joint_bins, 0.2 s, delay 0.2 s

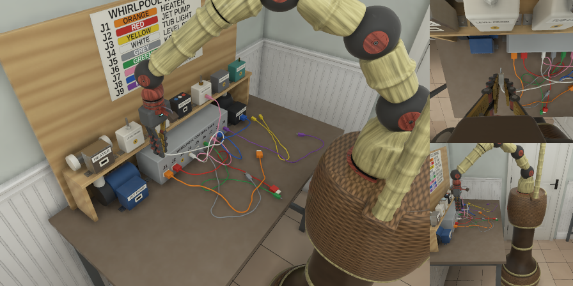R joints -27 36 19 76 1 49 25, 637 311 1094, -1 0 -100, 3 -100 0, 12. Torso joints 414. Base. Camera -1 813 1777, 48 -60 -64, -78 -62 -1

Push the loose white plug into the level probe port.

130 139 123 115 128 134 126 0 128 128 128 128
